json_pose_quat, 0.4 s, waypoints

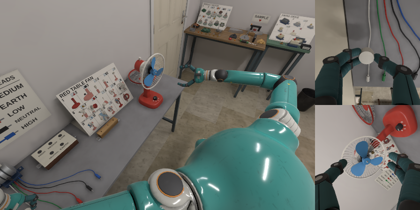R 606 -227 260, 77 58 -28, -55 38 -74, 90, tips 0 -54 145, 12 53 146, -12 53 147. L 344 692 69, 1 1 -100, 47 -88 0, 25, tips 0 21 145, 12 -21 146, -12 -21 146. Base. Camera 3 309 796, 60 -36 -71, -50 -87 2
{"right": {"position": [0.606, -0.227, 0.260], "rotation": [0.596, -0.551, 0.579, -0.070], "gripper": 0.090, "thumb": [0.000, -0.054, 0.145], "index": [0.012, 0.053, 0.146], "middle": [-0.012, 0.053, 0.147]}, "left": {"position": [0.344, 0.692, 0.069], "rotation": [0.003, -0.970, -0.242, -0.007], "gripper": 0.025, "thumb": [0.000, 0.021, 0.145], "index": [0.012, -0.021, 0.146], "middle": [-0.012, -0.021, 0.146]}, "base": [0.000, 0.000, 0.000]}

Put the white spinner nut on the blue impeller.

{"right": {"position": [0.606, -0.228, 0.260]}, "left": {"position": [0.344, 0.691, 0.069], "gripper": 0.009, "thumb": [0.000, 0.003, 0.138], "index": [0.012, -0.006, 0.141], "middle": [-0.012, -0.007, 0.142]}, "base": [-0.010, -0.022, -0.002]}
